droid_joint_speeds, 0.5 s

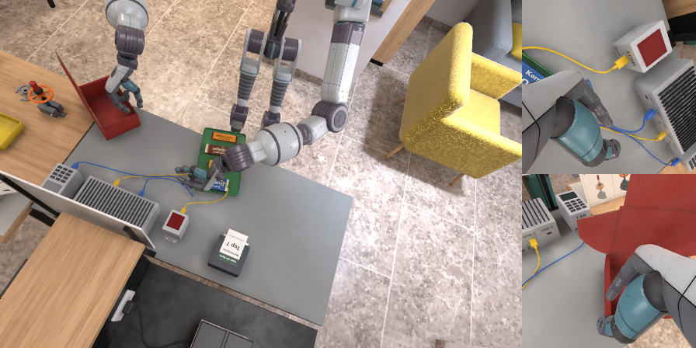R joints -23 60 26 127 44 -77 97, 449 -515 945, 19 41 -89, 39 -87 -31, 17, tips 22 32 153, 23 84 155, 9 55 92. L joints 55 9 -56 80 60 -63 123, 687 -276 921, -11 -97 -24, -32 -19 93, 11, tips 22 -36 153, 23 -80 155, 9 -54 93. Torso joints 547. Base. Camera 1130 -123 1992, -42 12 -90, -11 98 18

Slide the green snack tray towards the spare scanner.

[-0.34, -0.05, 0.17, 0.13, -0.37, 0.23, -0.44, 0.86, 0.000, 0.000, 0.000, 0.000, 0.000, 0.000, 0.000, 0.000, 0.000, 0.07, 0.14, -0.08, 0.06, 0.18, 0.03, -0.73, 0.91, 0.000, 0.000, 0.000, 0.000, 0.000, 0.000, 0.000, 0.000, 0.000, 0.000, 0.000, 0.000, 0.000]
